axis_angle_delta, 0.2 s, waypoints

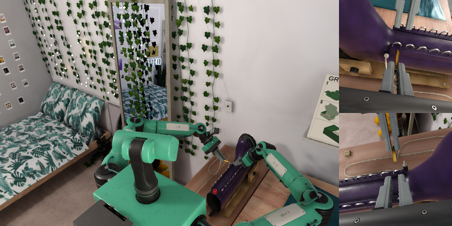R 685 -2 929, 0 69 -72, 100 -1 -1, 11. L 688 89 910, -2 -75 -66, -100 2 1, 6. Base. Camera -308 -469 1903, 63 58 -51, 63 -77 -10

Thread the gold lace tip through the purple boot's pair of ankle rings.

right position: 0.1 0.1 -0.1; rotation: -0.98 -0.17 0.00 1.6
left position: 0.0 -0.3 -0.3; rotation: 0.16 -0.28 -0.95 0.1; gripper: 0.0
base: 0.0 0.0 0.0
